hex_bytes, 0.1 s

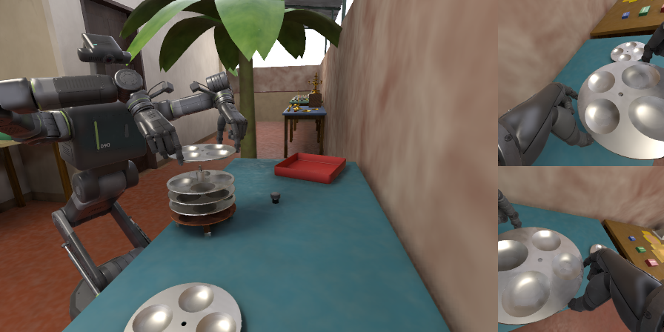R -214 186 699, 16 98 14, 65 0 -76, 49, tips 12 3 124, 14 90 126, 6 44 75, -10 40 66, -21 39 60. L -74 187 820, -15 98 -13, -66 0 75, 54, tips 12 -1 124, 13 -97 125, 6 -44 73, -10 -41 65, -22 -39 58. Base. Camera 407, -1 30 96, 100 3 0

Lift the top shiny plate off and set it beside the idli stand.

8E976682F7FF80581082B8008008007F780D7FA8007FF7F48028007F180080080071A88B7CB7FB807818760800800800800800800800800800800800800800800800800800800
